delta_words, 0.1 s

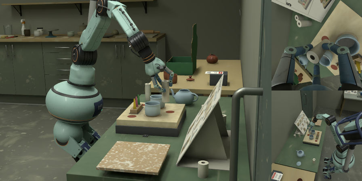R 130 401 1711, 49 86 15, -87 46 20, 31, tips 0 -20 145, 22 12 146, -22 13 145. Base. Camera 1362, -1 24 97, 100 3 0

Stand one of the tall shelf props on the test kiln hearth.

R right 17 down 22 away 15 ccw 4 tipleft 1 close 15t500503499i482496492m518494492 B500500500
